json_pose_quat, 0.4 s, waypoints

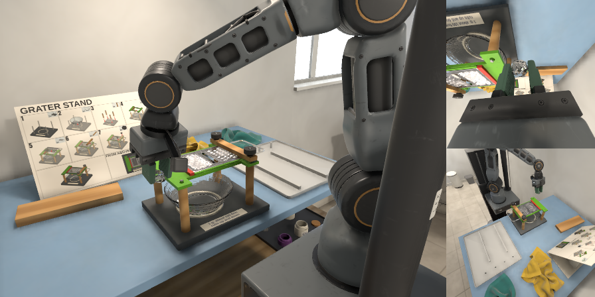R 355 273 1047, 30 3 -96, -7 100 1, 27. Base. Camera -163 477 1305, 76 -55 -36, -59 -81 -2
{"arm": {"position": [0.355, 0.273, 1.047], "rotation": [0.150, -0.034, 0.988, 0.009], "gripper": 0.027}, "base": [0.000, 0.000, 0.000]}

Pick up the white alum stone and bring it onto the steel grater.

{"arm": {"position": [0.416, 0.178, 1.049], "rotation": [0.149, -0.003, 0.989, 0.000], "gripper": 0.021}}
